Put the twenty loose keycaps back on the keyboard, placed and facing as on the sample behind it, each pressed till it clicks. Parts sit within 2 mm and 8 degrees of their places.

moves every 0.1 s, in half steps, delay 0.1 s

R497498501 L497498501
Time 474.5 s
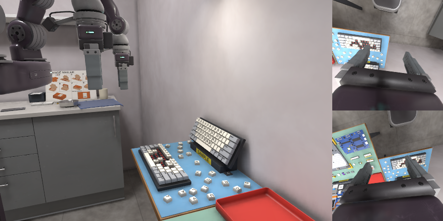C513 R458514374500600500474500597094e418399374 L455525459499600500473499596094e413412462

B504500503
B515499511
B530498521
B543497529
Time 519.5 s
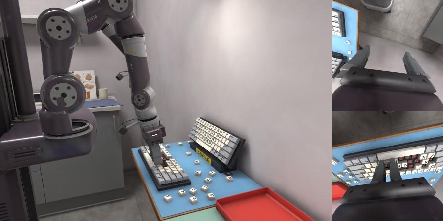C513 R492585415516599505469500595017e465461405 L462552506499600500457500590094e416448486

hold
hold
hold
hold
R501494498497500507500
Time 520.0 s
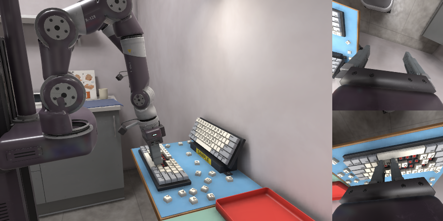C513 R492585415517598505469500595021e464461404 L462552506499600500457500590094e416448486

R501490498496500516500
R500492500495500517500
R498498499497500514500
R494504504499500513500
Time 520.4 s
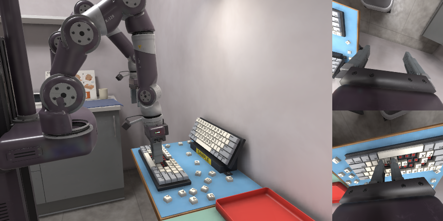C513 R492583415507600503470500595021e473458408 L463552506499600500457500590094e416448486

R495500502497500512500
R497498497494500509500e505502504 Le502498501
Re492502499
Re481506494 Le496508499
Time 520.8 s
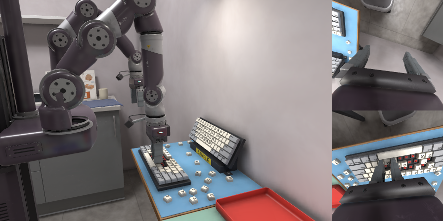C513 R492584415500600502470498595021e480457410 L463552506499600500457500590094e416447486

R500494496496500500486
hold
R500500500500500500500
hold
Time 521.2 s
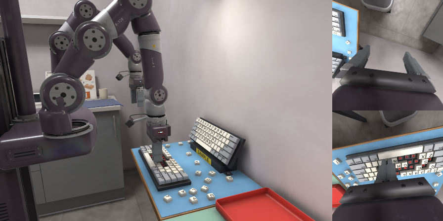C513 R492584415500600500470500595004e477458409 L463552506499600500457500590094e416448486

R496500499
R496506499
R498516499
R500522500
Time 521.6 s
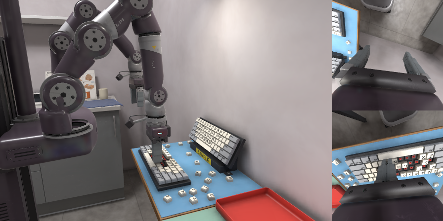C513 R492585415500600500470500595004e478458410 L462552506499600500457500590094e416448486

R500520500
R500522500
hold
hold
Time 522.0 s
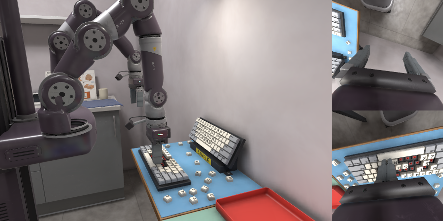C513 R492586415500600500470500595004e479460410 L462552506499600500457500590094e416447486

R499502497
R500484496
R503472482500496500500
R504468463501492498519e477478461 Le500496500
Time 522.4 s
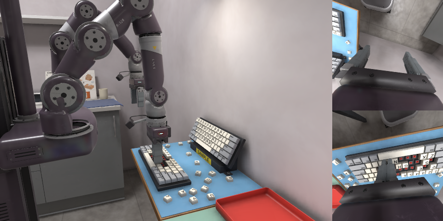C513 R492584414500600500469500595004e478459409 L463552506499600500457500590094e416448486

R512476432501484498500
R519488404500478500500
R524498389499476502500
R524510389498476499500
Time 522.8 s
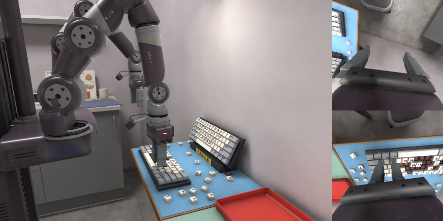C513 R495580398500600501457499590023e475455398 L462552506499600500457500590094e416447486

R521528392498476499500
R518542400498478499500
R512536427498484499500
R506520457498490499500
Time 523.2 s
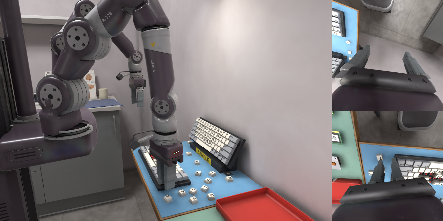C513 R499587377500600501443499582023e482460381 L463552506499600500457500590094e416447486

R501506481
hold
hold
hold
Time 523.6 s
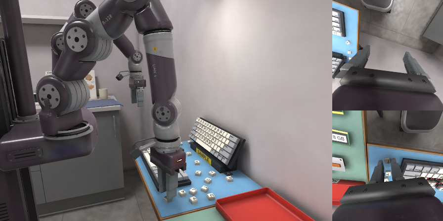C513 R500588373500600501441499581023e484463377 L463552506499600500457500590094e416447486

R496508499
R496516499
R498516499
R498512499
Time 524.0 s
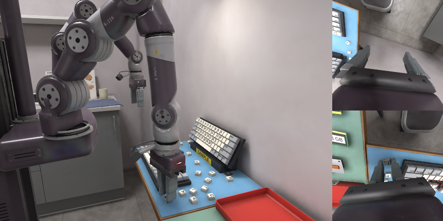C513 R499591373500600500441499581023e485464377 L463552506499600500457500590094e416447486

R498506499
R498502499498500499491
hold
hold
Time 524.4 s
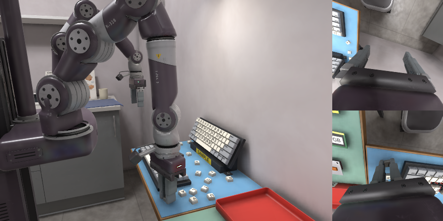C513 R500592373500600500441500581017e487466376 L463552506499600500457500590094e416447486

hold
R497496501500500500495
R497484501
R499470504
R500460517501504498500
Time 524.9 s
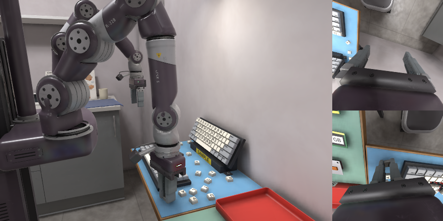C513 R499591373500600500441500581017e486465377 L463552506499600500457500590094e416447486

R500458539500506500500
R501460574500512500500
R504466605500518500500
R505480618502522501500
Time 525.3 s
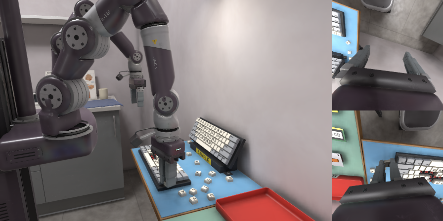C513 R500583381500600499445501584017e480458384 L462552506499600500457499590094e416447486

R504492620502522501500
R504498620503522499500
R505500618504522500500
R503504602504518501500
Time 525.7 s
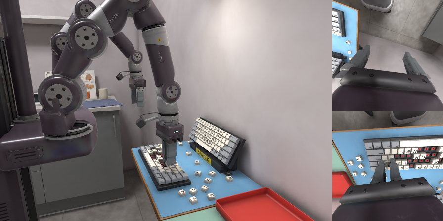C513 R502580406500600498459502591017e477457402 L463552506499600500457500590094e416447486

R501508580502514501500
R502512550503508499500
R500514526503504499500
R500516511
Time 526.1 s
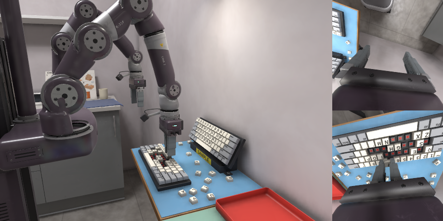C513 R503582423500600499469501595017e477460412 L462552506499600500457500590094e416447486

R499514502
R498510499
R498508499
hold
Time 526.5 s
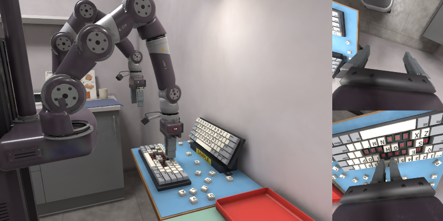C513 R503585425500600500469500595017e479462414 L462552506499600500457500590094e416447486

hold
hold
R498498499500502500510
R498498499500502500504
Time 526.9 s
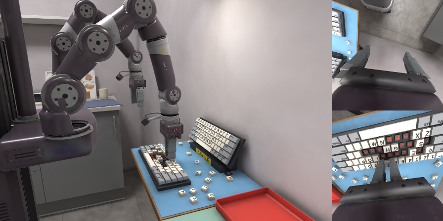C513 R503585425500600500469500595017e480463414 L462552506499600500457500590094e416447486

R498498499500500500500
hold
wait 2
R498494499
R498490499500500500486
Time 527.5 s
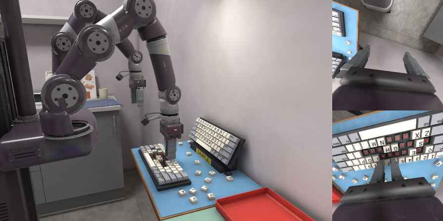C513 R503585425500600500470500595021e479463414 L462552506499600500457500590094e416447486

hold
R498496499
hold
hold
R500506500
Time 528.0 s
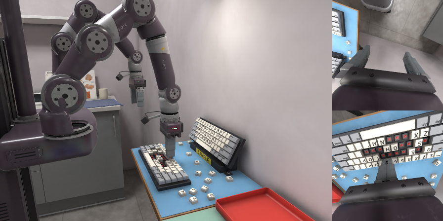C513 R503584425500600500470500595005e479462414 L462552506499600500457500590094e416447486

R500516500
R499520497
R499520497
R499522497
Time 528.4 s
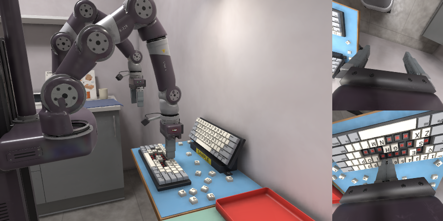C513 R503586425500600500470500595005e480463414 L462552506499600500457500590094e416447486

hold
hold
R499502497
R501484496
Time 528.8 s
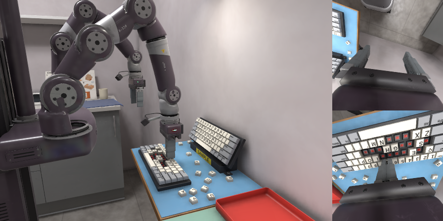C513 R503586425500600500470500595005e480463414 L462552506499600500457500590094e416447486

R515476489500496500500
R532476478501492498519
R562486462501484496500
R592496448501478496500
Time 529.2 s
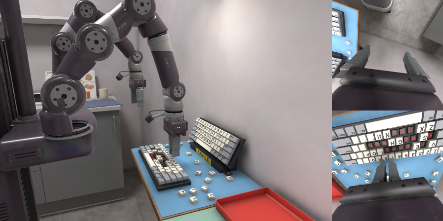C513 R509582422500600500466500594023e479461411 L462552506499600500457500590094e416447486

R605512441502476494500
R603524440502476494500
R586526450502480494500
R565522461500484496500
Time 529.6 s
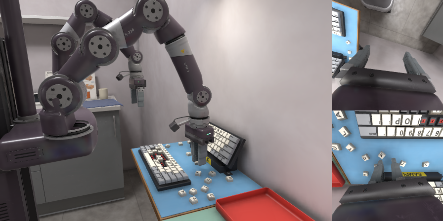C513 R530585409503600503450499587024e489468402 L463552506499600500457500590094e416447486

R539512477500490496500
R520504487
R509500495499498497500
hold
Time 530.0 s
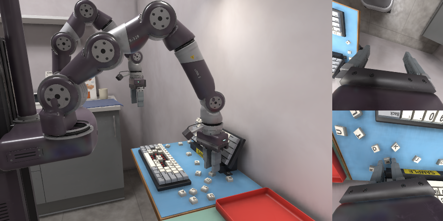C513 R537588404504600503445500583024e494473398 L462552506499600500457500590094e416447486

hold
R497498501
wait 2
R498506499
R498516499
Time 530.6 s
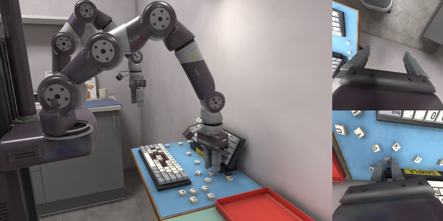C513 R538588404504600503444500583024e494473398 L463552506499600500457500590094e416447486

R497518501500502500500
R497512501
R498506499
R498502499
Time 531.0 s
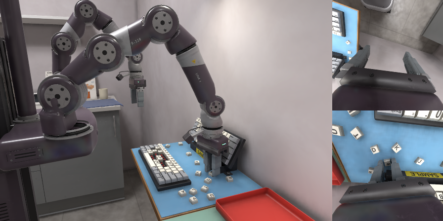C513 R538591405504600503445500584024e496476399 L463552506499600500457500590094e416447486

hold
R497498501500500500491
hold
R498496499500500500496
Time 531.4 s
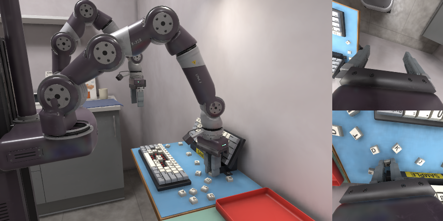C513 R538592405504600503445500584017e496476399 L463552506499600500457500590094e416447486

R498484499
R496470500
R485460511
R470456522500504500500
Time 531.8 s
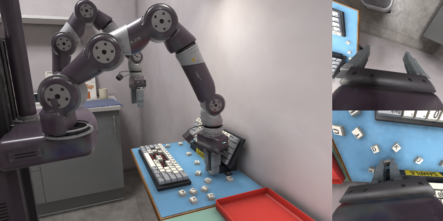C513 R537589405504600503445500584017e495474398 L463552506499600500457500590094e416447486

R444458543500508500500
R424466560500512500500
R414480571502514501500
R414492571501516503500
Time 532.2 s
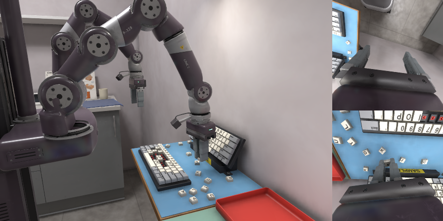C513 R527581413505600502450501587017e486465403 L463552506499600500457500590094e416447486

R414498571501516503500
R412500571502514501500
R412500571502514501500
R414500569502514501500
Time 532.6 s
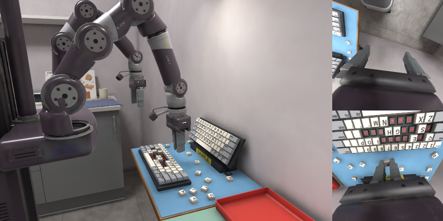C513 R510580429506600502460501591017e477460414 L463552506499600500457500590094e416447486

R427504559501512503500
R444506544501510503500
R463512528
R479516515502504501500
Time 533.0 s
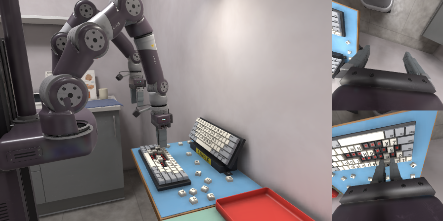C513 R495581442505600501468501595017e469459422 L462552506499600500457500590094e416447486

R491516505
R497514501
R500512500
R498508499
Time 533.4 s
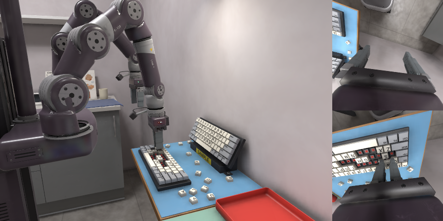C513 R492584444505600502470500595017e469462425 L462552506499600500457500590094e416447486

hold
hold
hold
R498498499500500500510
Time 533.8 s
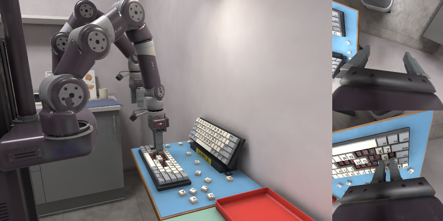C513 R492585444505600502470500595017e470463426 L462552506499600500457500590094e416447486

R500498500500500500505
hold
hold
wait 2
R499494497498500506500
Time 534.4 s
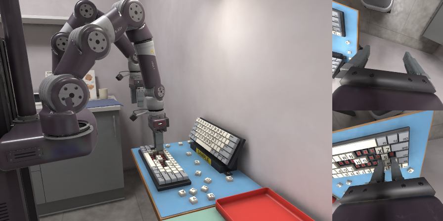C513 R492585444505600502470500595022e470463426 L462552506499600500457500590094e416447486

R498490499496500509486
R498492499497500507500
hold
hold
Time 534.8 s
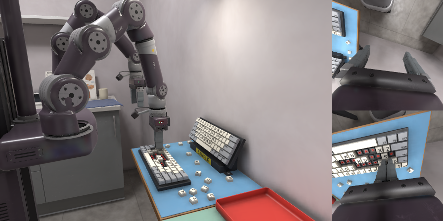C513 R492584444500600500470500595006e470462426 L462552506499600500457500590094e416447486

R498500499
R498508499
R498516499
R499520497
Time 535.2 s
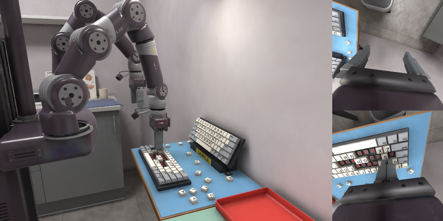C513 R492585444500600500470500595006e471463426 L462552506499600500457500590094e416447486

R499520497
R501522498
hold
hold
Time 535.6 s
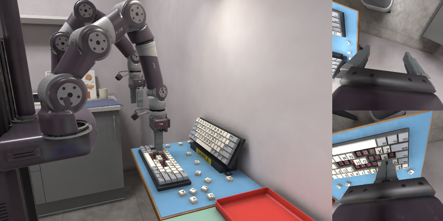C513 R492586444500600500470500595006e472464427 L462552506499600500457500590094e416447486

R499502497
R500484500
R509476510
R519476523500500500518
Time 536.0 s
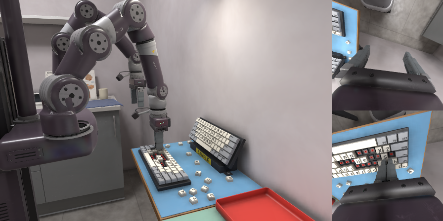C513 R493584445500600500470500595006e471463426 L463552506499600500457500590094e416448486

R536486544
R554496564500502500500
R560506576
R562514576501502498500
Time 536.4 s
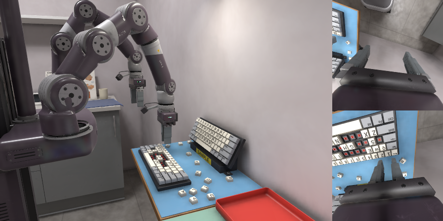C513 R502582455499600499471500596024e472465428 L462552506499600500457500590094e416447486

R559522573
R555528567
R539522548
R522510526
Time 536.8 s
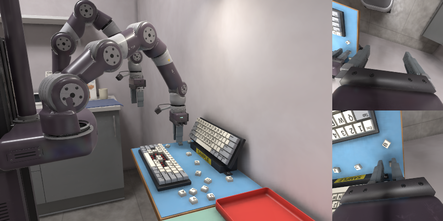C513 R514587470499600499471501596024e478478436 L462552506499600500457500590094e416447486

hold
R500498500
R498498499
hold
